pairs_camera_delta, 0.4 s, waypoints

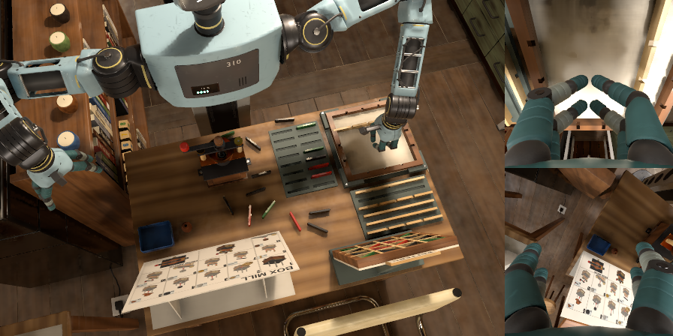R -422 32 939, 2 36 93, 73 -64 23, 112, tips 19 -66 131, 19 66 131, -19 66 131, -19 -66 131. L 403 -85 1278, 5 36 93, -22 -91 36, 3, tips 19 11 130, 19 -9 129, -19 -9 129, -19 9 129. Base. Camera 1232, -2 -36 -93

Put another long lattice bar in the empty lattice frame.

R: position x=+1 y=+1 z=+0 ring ring_x=+0 ring_y=+0 ring_z=+0 | L: position x=+38 y=+172 z=-51 rotation rx=+0.0 ry=-1.6 rz=+0.1 grip=+5 thumb thumb_x=+0 thumb_y=+2 thumb_z=+2 index index_x=+0 index_y=-3 index_z=+2 middle middle_x=+0 middle_y=-3 middle_z=+2 ring ring_x=+0 ring_y=+3 ring_z=+2 | base forward=+0 left=+0 turn_left=+0.0
